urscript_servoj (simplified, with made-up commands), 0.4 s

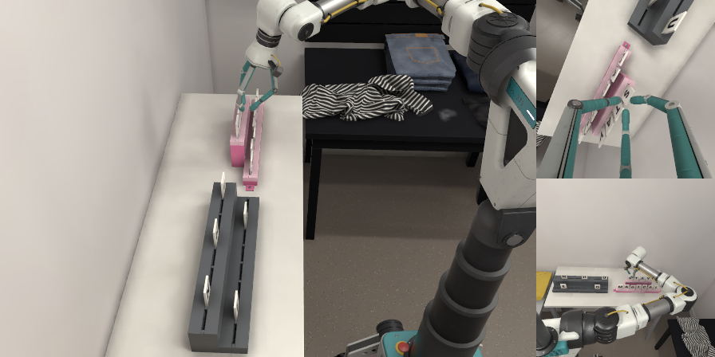R joints 84 81 -88 118 75 -75 46, 539 -452 199, 28 -3 -96, 95 -10 29, 20, tips 0 -17 200, 14 8 200, -14 8 200. Torso joints 460. Base. Camera 548 716 1031, -4 -72 -69, -100 6 0
servoj([1.4647, 1.4119, -1.5405, 2.0665, 1.3079, -1.3038, 0.7980])
rq_move(226)
set_thumb([0.000, -0.017, 0.200])
set_index([0.014, 0.008, 0.200])
set_middle([-0.014, 0.008, 0.200])
set_torso([0.460])
set_base([0.000, 0.000, 0.0000])

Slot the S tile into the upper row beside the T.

servoj([1.4671, 1.4666, -1.5285, 2.1441, 1.3120, -1.3206, 0.8178])
rq_move(187)
set_thumb([0.000, -0.032, 0.200])
set_index([0.028, 0.016, 0.200])
set_middle([-0.028, 0.016, 0.200])
